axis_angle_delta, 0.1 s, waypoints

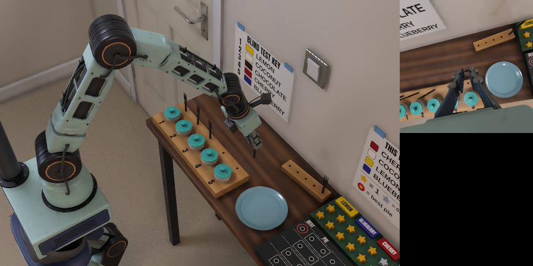R 565 -125 962, 35 0 -94, 2 -100 1, 15. Base. Camera -136 -929 2164, 36 57 -74, 83 -56 -2

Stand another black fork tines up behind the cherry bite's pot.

position: -2.7 4.5 -0.7; rotation: 0.10 0.46 -0.88 1.0; gripper: 1.1
base: 0.1 0.0 0.0
